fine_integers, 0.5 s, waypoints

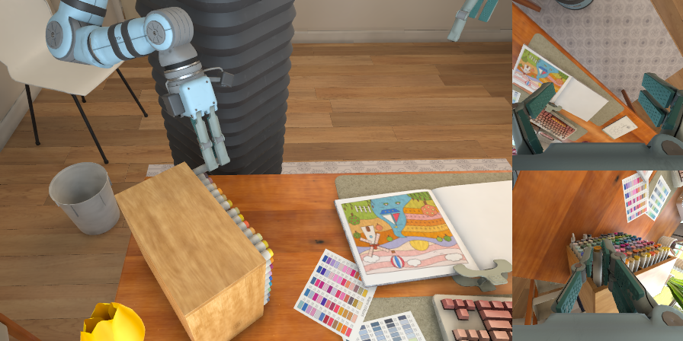R 350 -328 206, 46 -10 -88, 87 -15 47, 13. L 553 212 334, 0 0 -100, 0 100 0, 120. Camera 721 -607 676, -46 49 -74, 73 69 1
35029,-32806,20562,20864,17470,4205,1339,55252,21211,33364,-6,-31405,-6,11999

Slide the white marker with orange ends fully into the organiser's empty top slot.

34962,-32860,20563,20878,17448,4203,2359,55199,21195,33395,-11,-31409,-13,11998
